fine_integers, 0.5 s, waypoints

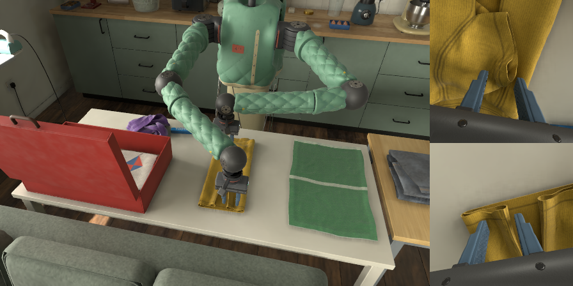R 989 73 832, 0 0 -100, 0 -100 0, 37. L 680 -4 843, 0 2 -100, 0 -100 -2, 38. Base. Camera 1752 171 1739, -76 -16 -64, -21 98 1
98855,7263,83226,31370,13,16,3744,68047,-392,84293,-31240,-11,55,3845,0,0,0

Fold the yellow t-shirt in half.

98833,3559,83658,30280,15,-29,3144,68295,-4265,84666,-31895,-10,63,3845,-2,2,5
